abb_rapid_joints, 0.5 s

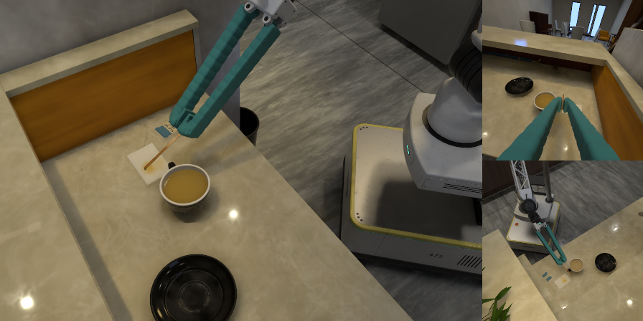R joints -26 9 121 -101 -18 -96, 782 487 943, 49 58 -65, 77 -64 2, 4. Torso joints 187. Camera 557 1057 1570, 12 -61 -78, -98 -19 0
MoveAbsJ [-25.6,8.5,121.1,-100.8,-18.4,-96.0], vmax, fine, tool0;
g_MoveTo 4.1;
Set_torso [186.5];

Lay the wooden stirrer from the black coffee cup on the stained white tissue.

MoveAbsJ [-36.9,10.1,123.4,-108.9,8.7,-71.1], vmax, fine, tool0;
g_MoveTo 0.4;
